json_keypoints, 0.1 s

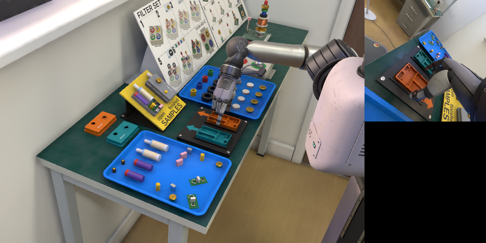R 291 -290 43, -1 2 -100, 37 93 2, 48, tips 13 -1 104, 13 81 105, 5 37 62, -8 34 55. Base. Camera 378 635 697, 3 -80 -60, -100 -8 6
{"arm": {"points": [291.9, -292.1, 163.1, 278.4, -321.0, 42.6, 303.3, -258.1, 43.7], "thumb": [12.7, -1.5, 104.3], "index": [12.7, 80.9, 105.2], "middle": [5.1, 36.8, 62.4], "ring": [-8.4, 33.6, 55.1]}, "base": [0.0, 0.0, 0.000]}

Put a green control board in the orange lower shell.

{"arm": {"points": [319.7, -259.0, 165.8, 306.9, -279.2, 45.5, 331.2, -234.3, 46.1], "thumb": [12.6, 11.5, 104.4], "index": [12.7, 68.3, 105.1], "middle": [5.5, 36.8, 62.9], "ring": [-8.4, 33.6, 55.3]}}
